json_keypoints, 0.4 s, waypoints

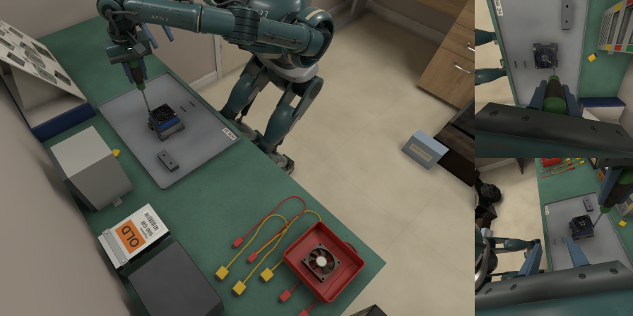R 415 -80 231, 0 71 -71, 100 0 1, 48. L 557 9 220, 1 -1 -100, 97 -25 2, 29. Base. Camera 774 722 778, -37 -44 -82, -76 65 -1
{"right": {"points": [414.4, -165.1, 315.5, 380.4, -80.2, 230.6, 448.8, -80.0, 231.1]}, "left": {"points": [555.5, 9.6, 339.9, 580.9, 2.6, 220.3, 533.5, 14.8, 219.5]}, "base": [0.0, 0.0, 0.000]}

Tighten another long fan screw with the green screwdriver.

{"right": {"points": [414.8, -165.2, 315.4, 380.7, -80.3, 230.5, 449.2, -80.0, 230.9]}, "left": {"points": [555.6, 9.6, 334.9, 563.9, 1.3, 215.0, 549.9, 15.9, 214.8]}, "base": [0.0, 0.1, 0.000]}
